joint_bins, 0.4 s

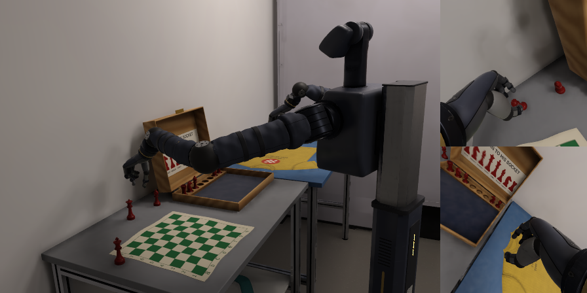R joints 73 59 -62 113 68 -74 32, 543 -223 223, -1 1 -100, 94 34 0, 22, tips 15 21 124, 15 73 125, 6 43 74, -10 40 66, -21 39 59. L joints 64 59 -61 74 54 -59 36, 659 479 133, 4 1 -100, -95 -32 -5, 20, tips 16 -22 124, 16 -71 126, 7 -44 74, -10 -40 66, -21 -39 59. Torso joints 683. Base. Camera -555 1191 608, 71 -67 -24, -69 -72 -4

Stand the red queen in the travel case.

128 128 128 128 128 128 128 58 128 128 128 128 128 128 128 128 128 128 128 128 128 128 128 129 127 122 98 145 148 102 54 128 128 128 128 128 128 128 128 128 128 128 128 128 128 128 128 128 128 128
